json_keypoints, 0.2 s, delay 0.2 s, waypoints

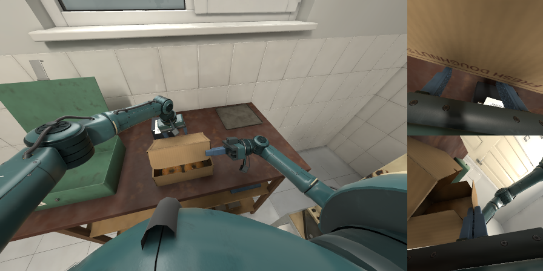R 410 -105 153, 2 100 4, -85 -1 53, 1. L 614 5 70, 18 -13 -98, 1 99 -13, 85. Base. Head -13 45. Camera 109 -18 556, 69 -16 -71, -22 -97 0
{"right": {"points": [408.1, -225.4, 148.6, 419.0, -105.4, 147.7, 401.5, -105.5, 158.8]}, "left": {"points": [593.1, 21.2, 187.4, 614.6, 57.0, 63.3, 613.9, -46.7, 77.4]}, "base": [0.0, 0.0, 0.000], "head": [-0.225, 0.784]}

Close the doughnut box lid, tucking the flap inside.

{"right": {"points": [402.7, -225.2, 151.4, 420.1, -105.3, 145.9, 391.6, -105.5, 167.3]}, "left": {"points": [593.0, 21.3, 187.4, 614.5, 57.1, 63.3, 613.8, -46.6, 77.4]}, "base": [0.0, -0.3, 0.000], "head": [-0.216, 0.785]}
